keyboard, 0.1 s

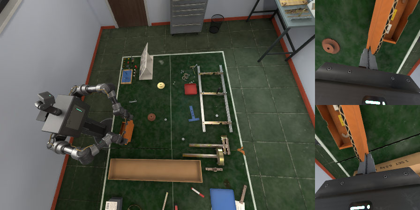R -494 1403 151, 0 100 -1, 99 0 -15, 2. L -455 1403 396, 0 100 0, -99 0 16, 2. Base. Camera 1584, -10 93 37, 99 10 0

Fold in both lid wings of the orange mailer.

R> a2 w1 e5 L> a3 q5
